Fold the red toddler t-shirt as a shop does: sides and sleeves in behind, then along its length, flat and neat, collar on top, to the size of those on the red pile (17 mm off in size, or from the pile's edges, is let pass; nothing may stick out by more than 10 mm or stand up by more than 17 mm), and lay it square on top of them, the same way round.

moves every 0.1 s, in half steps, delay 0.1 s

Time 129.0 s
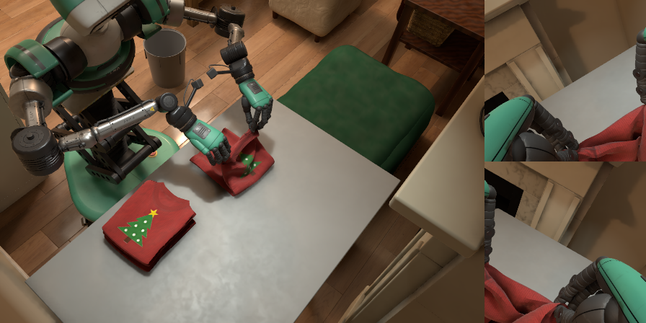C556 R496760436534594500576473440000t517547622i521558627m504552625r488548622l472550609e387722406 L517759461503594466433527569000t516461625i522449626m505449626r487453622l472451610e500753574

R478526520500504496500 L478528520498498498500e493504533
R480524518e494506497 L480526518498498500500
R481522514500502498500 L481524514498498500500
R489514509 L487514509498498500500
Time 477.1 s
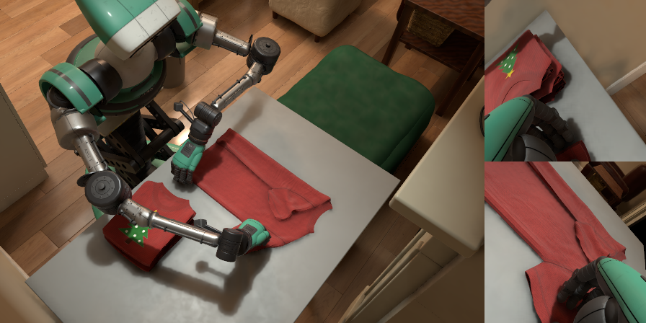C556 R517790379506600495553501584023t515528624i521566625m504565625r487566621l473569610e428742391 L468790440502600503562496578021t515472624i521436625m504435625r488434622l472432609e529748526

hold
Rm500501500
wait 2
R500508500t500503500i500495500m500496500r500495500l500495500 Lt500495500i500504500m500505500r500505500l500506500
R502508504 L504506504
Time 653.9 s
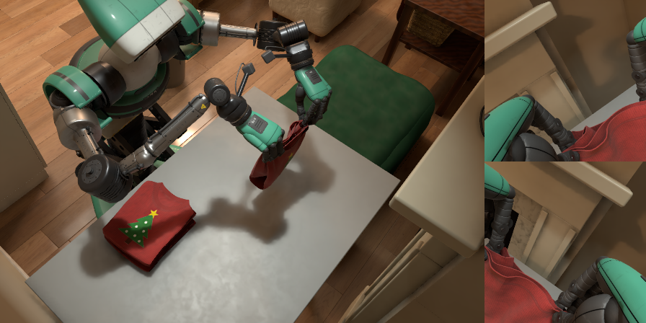C556 R529722414524597507583483447000t516539624i521553626m503549624r487547622l473549609e430721388 L551722438496597476435516574000t517462624i522448626m509446627r487453622l472451609e535734534

hold
hold
hold
hold
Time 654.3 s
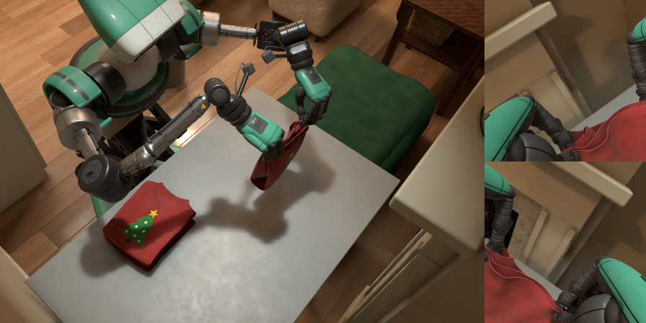C556 R529722414524597507583483447000t516539624i521553626m503549624r487547622l473549609e430721388 L551722438496597476435516574000t517462624i522448626m509446627r487453622l472451609e535734534

hold
hold
hold
hold
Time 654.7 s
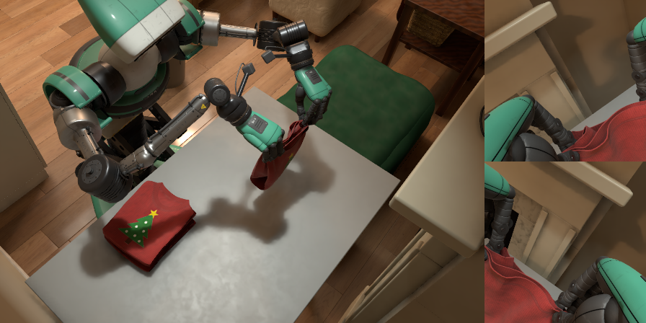C556 R529722414524597507583483447000t516539624i521553626m503549624r487547622l473549609e430721388 L551722438496597476435516574000t517462624i522448626m509446627r487453622l472451609e535734534

hold
B500500498
B498501490
B496502477
L496498500500500498500 B494504462
B492505450
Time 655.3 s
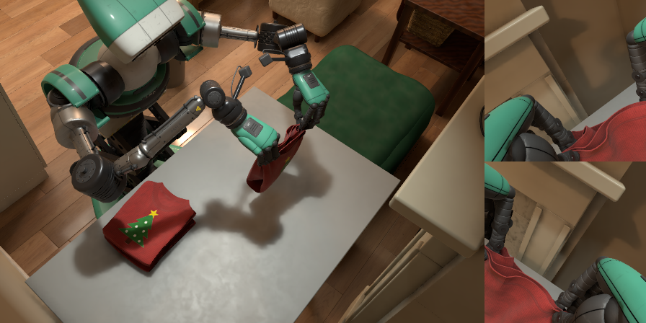C556 R523722409524597505580483442000t516539624i521553626m503549624r487547622l473549609e423721389 L546722432495597476439516578000t517462624i522448626m509446627r487453622l472451609e535734528

B490506440
B489506432
B488507425
B487508421
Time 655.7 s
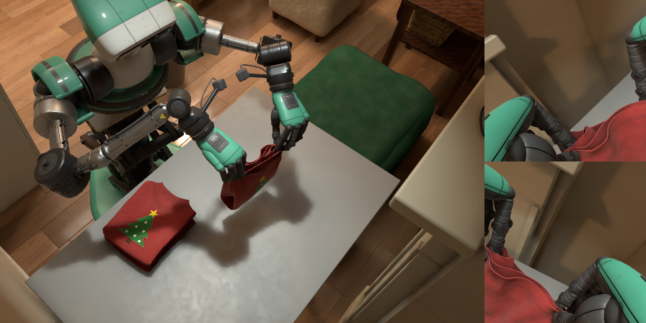C556 R497722392525597500566483427000t516540624i521553626m503549624r487547622l473549609e398721393 L524722409490597477458517589000t518462624i522449626m509446627r487453622l472451609e535734509

B487508419
B488508419
B488507422
B488507428
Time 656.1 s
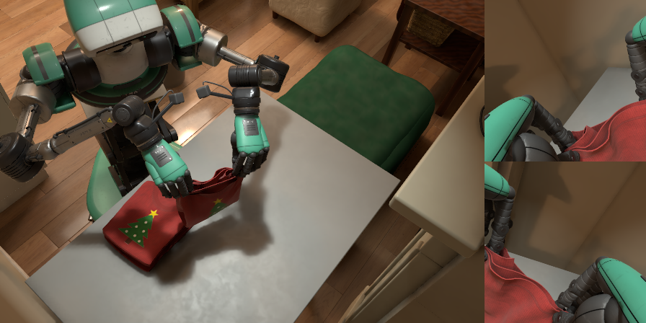C556 R466722381524597494548483414000t515540624i521553626m503550624r487547622l473549609e370721405 L496722392486597480479517596000t518462624i522448626m509446627r487453622l472451609e530734487

B489506436
B491505446
L502500502 B494504457
B496503470
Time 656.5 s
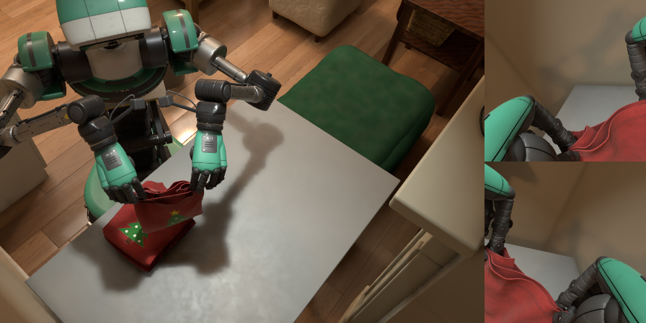C556 R447722379524597491536483408000t515540624i521553626m503550624r487547622l473549609e352721417 L478722385483597482492517598000t518462624i522448626m509446627r487453622l472451609e523734472

B497502483
hold
hold
hold
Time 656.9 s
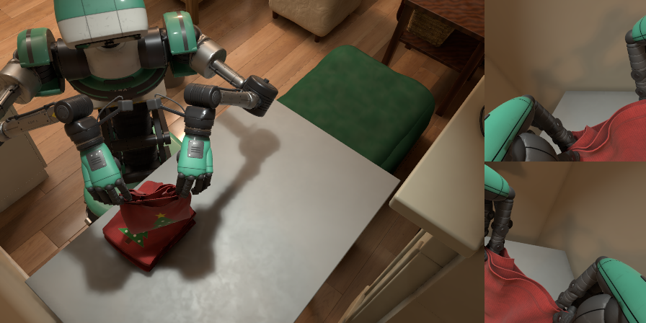C556 R443722379523597490533483407000t515540624i521553626m503550624r487547622l473549609e349721419 L475722384483597482495517598000t518462624i522449626m509446627r487453622l472451609e521734469

hold
hold
hold
hold
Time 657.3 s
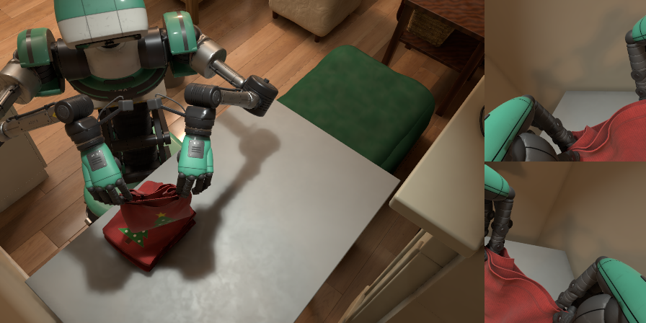C556 R443722378523597490533483407000t515540624i521553626m503550624r487547622l473549609e349721419 L475722384482597483495517598000t518462624i522449626m509446627r487453622l472451609e521734469

hold
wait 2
R494498499498500500500 L494498497498508500500
R486498500496500500500 L487498491496514498500
R482498498496504498500 L485498488494514499500
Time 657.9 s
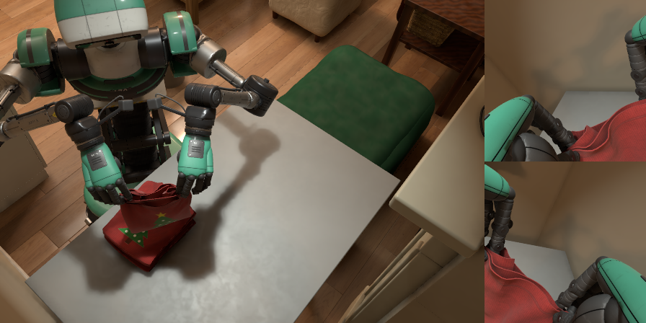C556 R442722378523597489533482407000t515540624i521553626m503550624r487547622l473549609e348721419 L474722383482597482499518598000t518462624i522448626m509446627r487453622l472451609e521734469

R482498498496508498500 L483498488496512500500
R482496498496508498500 L483498488496512500500
R482496500496510500500 L485498488496512500500
R480498498496510500500 L484498486494512501500
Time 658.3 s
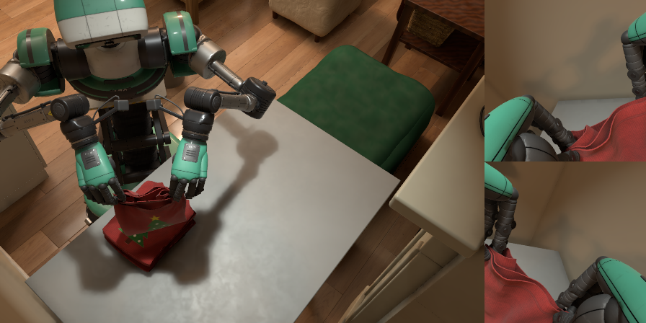C556 R438722378523596486529479407000t515540624i521553626m503550624r487547622l473549609e345722420 L470722381481596481507521598000t518462624i522448626m509446627r487453622l472451609e519735467

R480498498496512498500 L482498484494512501500
R480500498496512498500 L480498484494512501500
R480498498496512500500 L478498484494514501500
R478498498494514501500 L478498482494516501500
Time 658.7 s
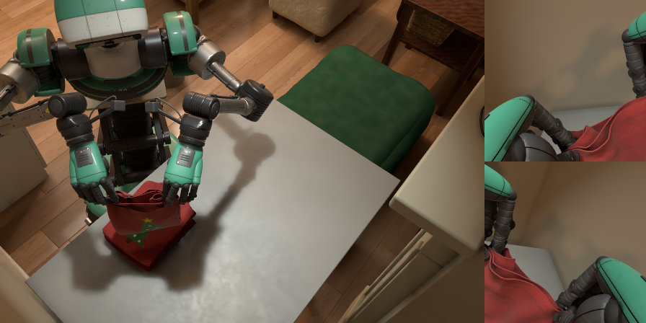C556 R434722377523595481521476405000t515540624i521553626m503550624r487547622l473549609e343722420 L467722377479595479515524596000t518462624i522448626m509446627r487453622l472451609e517735465

R478498500494514501500 L478498480494516501500
R478500500494514501500 L478498480494516501500
R480498498494516501500 L478500480494516501500
R480498498494516501500 L478500480494516501500
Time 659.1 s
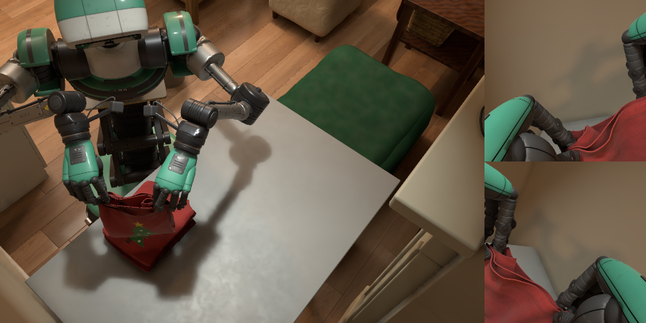C556 R429721376520594474510472405000t515540624i521553626m503550624r487547622l473549609e341721421 L461721373475594478527528592000t518462624i522448626m509446627r487453622l472451609e514736462

R480498498494516501500 L478500478494518501500
R480500498494518501500 L476498478494518501500
R480500498494518501500 L476498478492518501500
R480500500494518503500 L476500478492516503500
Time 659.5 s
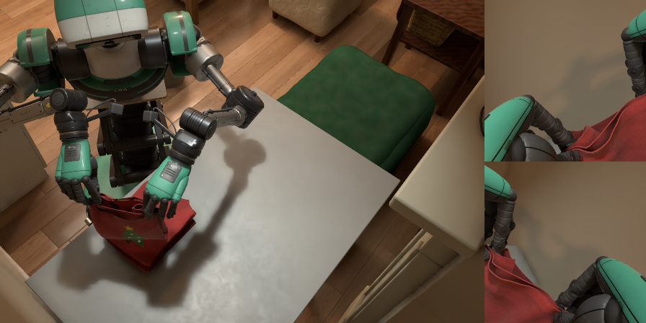C556 R426721375517593468499468405000t515540624i521553626m503550624r487547622l473549609e340721421 L457721369473594478537531587000t518462624i522448626m509446627r487453622l472451609e509736459

R482500500494518503500e498488502 L478502478494516503500
R484500500494518503500 L476500480494518503500
R484500500494518503500 L478500480494518501500
R486502500496516502500 L478500480494516503500
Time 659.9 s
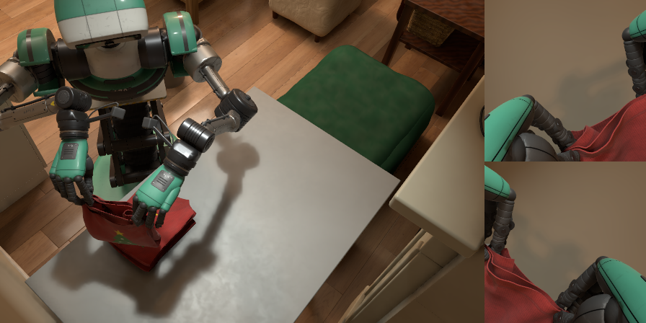C556 R422721375511592463488464407000t515540624i521553626m503550624r487547622l473549609e340719421 L452722364468592478547536581000t518462624i522448626m509446627r487453622l472451609e504736456

R488502499496516502500 L480502482494514503500
R488502499496516502500 L480502484494514503500
R490500499494516503500 L482502484494514503500
R490502499494514503500 L482502484496514502500
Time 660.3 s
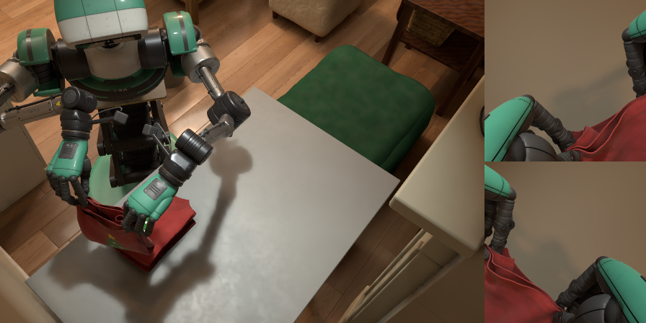C556 R419722375505591459478461410000t515540624i521553626m503550624r487547622l473549609e342718421 L448722360465591478555539574000t518462624i522448626m509446627r487453622l472451609e500735453

R490502499496514502500 L484502484496514502500
R492502501496514502500e508492499 L482502486496514502500
R494502499496514502500e506484501 L482502486496512502500
R494502499496514502500 L484502486496512502500
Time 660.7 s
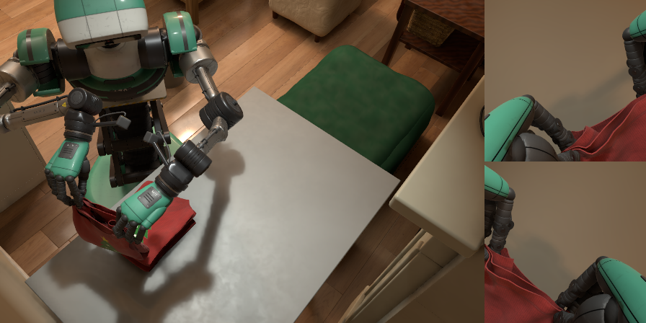C556 R417723374499590456469457415000t514540624i521553626m503550624r487547622l473549609e344717421 L444723357461590480562542567000t518462624i522448626m509446627r487453622l472451609e494733451

R494500499498512502500e506480503 L487500487496512502500
R496500500498508500500 L491500493
R498498502 L496500498
R500500502500500500500
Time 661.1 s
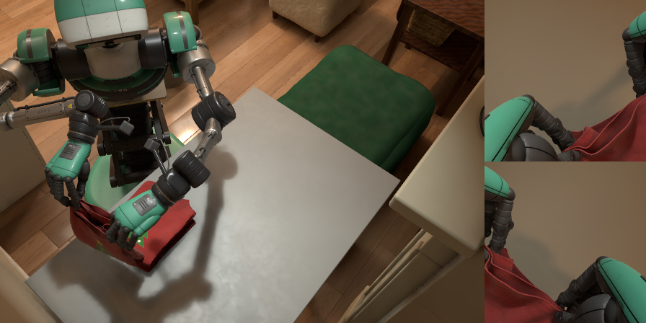C556 R416723374496589454465456418000t514540624i521553626m503550624r487547622l473549609e345714421 L442723355459589480565544563000t518462624i522448626m509446627r487453622l472451609e491731450

hold
hold
hold
hold
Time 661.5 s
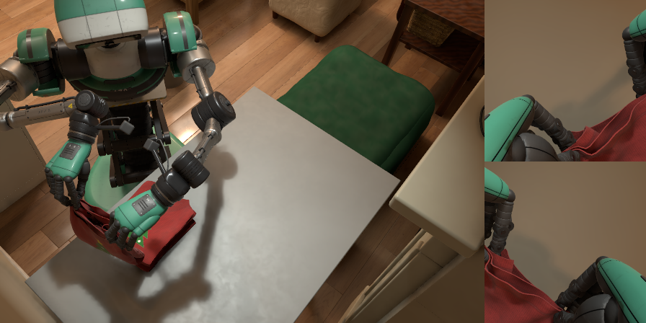C556 R416723374496589454465456417000t514540624i521553626m503550624r487547622l473549609e345714421 L442723355459589480564544563000t518462624i522448626m509446627r487453622l472451609e491732450

hold
hold
hold
hold
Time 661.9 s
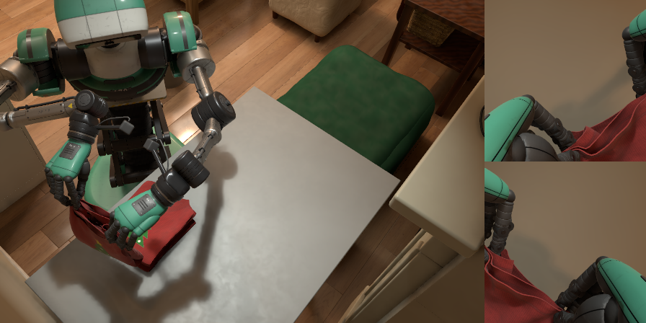C556 R416723374496589454465456417000t514540624i521553626m503550624r487547622l473549609e345714421 L442723355459589480564544563000t518462624i522448626m509446627r487453622l472451609e491732450

hold
hold
hold
hold
